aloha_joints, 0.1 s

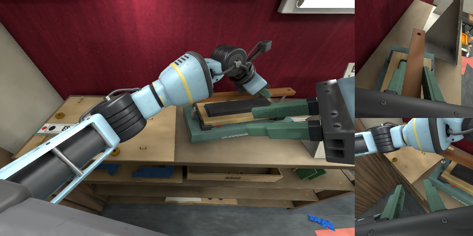R joints 121 61 -62 139 -80 54 13, 389 -89 257, 28 77 -58, 94 -34 -1, 36. L joints 108 -6 -61 59 -106 54 -14, 644 -199 155, 30 -76 -58, -93 -36 0, 29. Torso joints 347. Base. Camera 212 16 427, 67 14 -73, 20 -98 0
[1.881, -0.097, -1.065, 1.036, -1.858, 0.946, -0.243, 0.26, 2.109, 1.061, -1.080, 2.419, -1.391, 0.949, 0.235, 0.33, 0.347, 0.000, 0.000, 0.000]

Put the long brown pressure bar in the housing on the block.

[1.886, -0.104, -1.066, 1.021, -1.855, 0.951, -0.249, 0.17, 2.110, 1.061, -1.080, 2.420, -1.391, 0.949, 0.235, 0.33, 0.347, 0.000, 0.000, 0.000]
